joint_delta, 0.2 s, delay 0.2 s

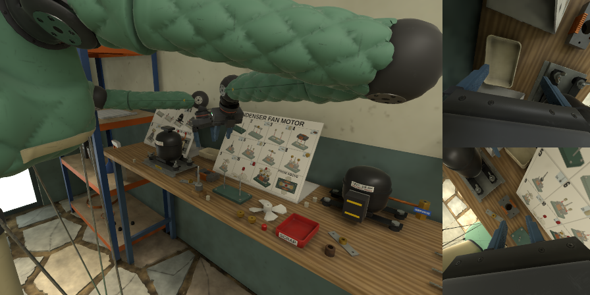R joints 53 74 -73 134 -116 56 11, 576 -272 205, 29 36 -89, 77 -63 0, 39. L joints 60 21 -76 89 -113 83 -35, 771 -71 99, -3 -17 -98, -99 15 0, 109. Torso joints 822. Base. Camera -228 -720 459, 83 47 -31, 49 -87 0

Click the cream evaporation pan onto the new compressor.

R500500500500500500499500 L498490497473498490485500 B500500500
